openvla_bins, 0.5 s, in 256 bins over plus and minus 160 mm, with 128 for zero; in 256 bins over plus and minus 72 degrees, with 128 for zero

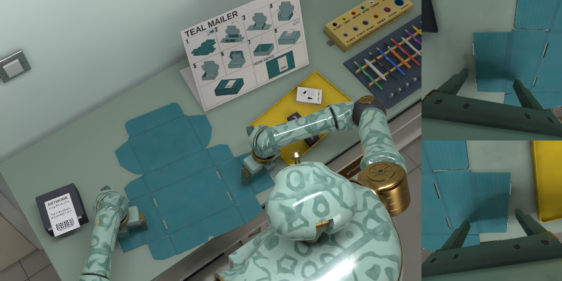R 151 102 1680, -2 49 87, 81 -51 30, 100. L -250 269 1595, 6 46 89, 97 -23 5, 100. Base. Camera 1570, -1 -46 -89

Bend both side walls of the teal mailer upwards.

128 136 142 128 128 128 232 129 135 142 128 128 128 232 128 128 128
